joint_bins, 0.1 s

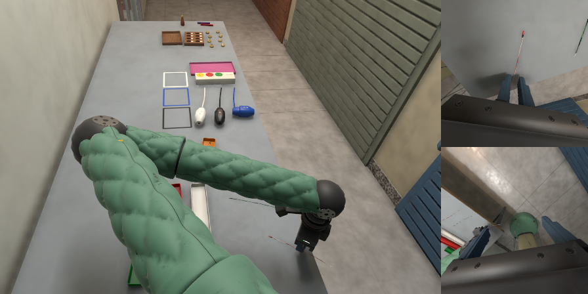R joints 101 28 -83 112 -76 97 -94, 642 31 370, 0 0 -100, 0 -100 0, 110. L joints 76 67 -99 138 70 -80 -17, 493 272 29, 0 0 -100, 100 -1 0, 15. Torso joints 699. Camera 34 334 751, 66 29 -69, 45 -89 5

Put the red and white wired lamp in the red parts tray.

128 128 128 128 128 128 128 255 127 127 127 127 126 129 128 19 128
